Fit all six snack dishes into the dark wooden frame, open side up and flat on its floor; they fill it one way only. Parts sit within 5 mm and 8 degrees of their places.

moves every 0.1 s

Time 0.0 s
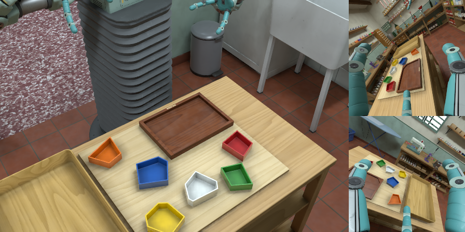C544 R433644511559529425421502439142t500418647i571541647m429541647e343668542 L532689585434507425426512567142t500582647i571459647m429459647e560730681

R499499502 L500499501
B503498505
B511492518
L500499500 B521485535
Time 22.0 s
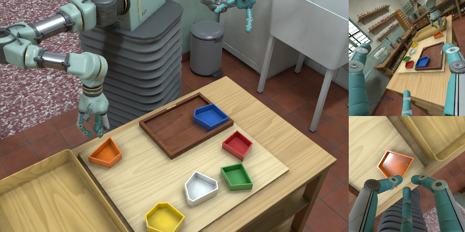C544 R434734470494598483417504555020t500482646i516510646m484509647e370668498 L559689584463507407408512537142t500582647i571459647m429459647e552729685

R499509502
R499520502
R499531502
R499535501
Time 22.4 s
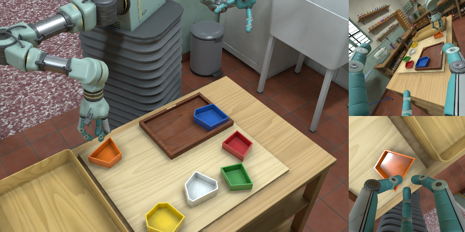C544 R434740470493598483417504555020t500482646i516510646m484509647e371668497 L559689584463507407408512537142t500582647i571459647m429459647e552729685

R499535501501500500500
R500531501t500503500i498498500m502499500
R499525502t500505498i493496497m507496497e506506494
R500518502t500502500i498498500m503498500e505507495
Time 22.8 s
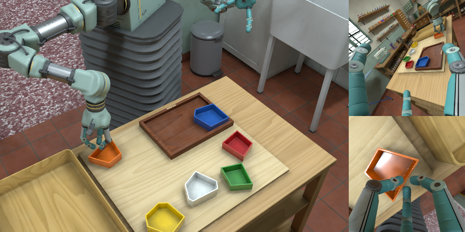C544 R434750470493598484417503555012t500485645i512507645m488507645e373670495 L559689584463507407408511537142t500582647i571459647m429459647e552729685

R499510502t500503501i497498501m503498501
Rm502499501
Rt500504500i497498500m504498500
Rt500505500i495497500m505497500
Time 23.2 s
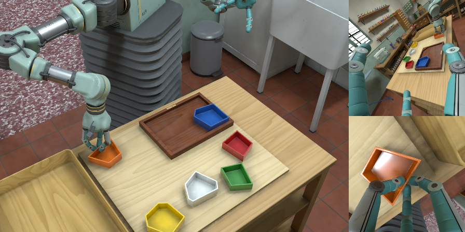C544 R434752470493598484417503555008t500487647i510506647m491506647e373671495 L559689584463507407408512537142t500582647i571459647m429459647e552730685

R500499501t500501500
Ri500500499m505497500
Rt500508496i493495495m508495495
Rt500519490i481488486m519488485
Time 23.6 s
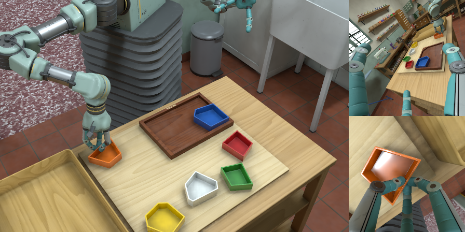C544 R434752470493598484417503555002t500489647i507505646m494505647e373671495 L559689584463507407408512537142t500582647i571459647m429459647e552730685

Rt500526484i471483476m528483474
R499496501t500527482i470482473m529481472
R499487502
R500474502m529482472
R505460502499496500500
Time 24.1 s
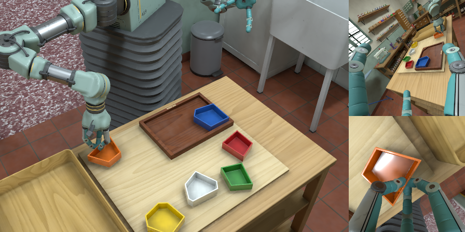C544 R434750470493599484417503555000t500490646i506504645m495504646e373671496 L559689584463507407408512537142t500582647i571459647m429459647e552730685

R511452503499490500500
R523457505500478500500
R533468506500468500500e516500486
R543481507500459500500
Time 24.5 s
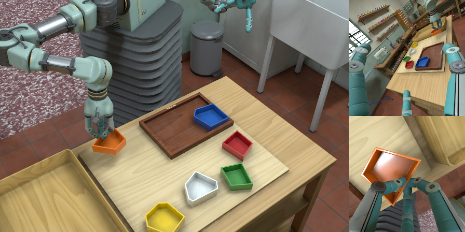C544 R438738471495598483410503544000t500490646i506504645m495505646e374668495 L559689584463507407408512537142t500582647i571459647m429459647e552730685

R547489507500455500500
R549493508500454500500
R549495508500454500500
R549496508500454499500
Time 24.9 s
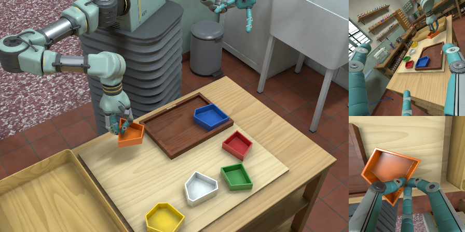C544 R455735473504599483400503492000t500490646i506504645m495505646e382670488 L559689584463507407408511537142t500582647i571459647m429459647e553730685

R549497508500453499500
R549498508500453499500
R549499508500453499500
R548499508500454499500
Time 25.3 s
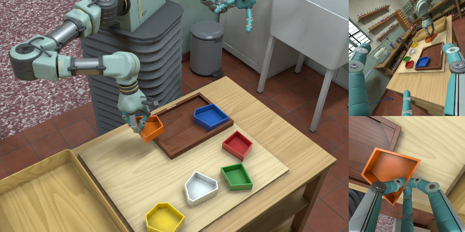C544 R471734475512599488417503445000t500490646i506504645m495505646e393672481 L559689584463507407408512537142t500582647i571459647m429459647e553730685

R548499508500454500500
R548499507500455499500
R548500507500455499500
R548501507500455499500e546506484
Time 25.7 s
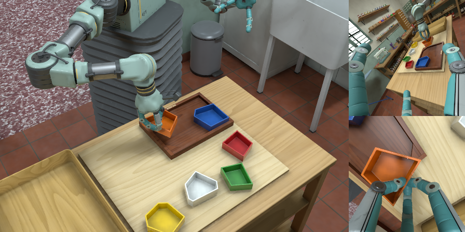C544 R484735477516599494447504415000t500490646i506504645m495505646e406675476 L559689584463507407408512537142t500582647i571459647m429459647e553730685

R548501508500454499500e549506487
R548501507500455499500
R548501507500455500500
R547502507500456500500
